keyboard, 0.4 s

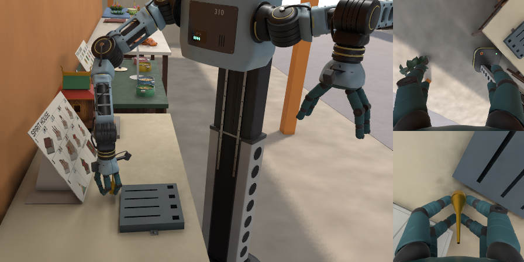R -266 728 1100, 0 100 0, 64 0 -77, 21, tips 18 -18 130, 19 19 130, -19 6 126, -19 -8 127. L 314 285 744, 0 100 0, -75 0 66, 112, tips 19 66 131, 19 -66 131, -19 -66 131, -19 66 131. Base. Camera 1500, 2 40 92, 100 -6 0

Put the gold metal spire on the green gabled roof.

R> a34 r54 w71 q1 x15 middle 0 1 1
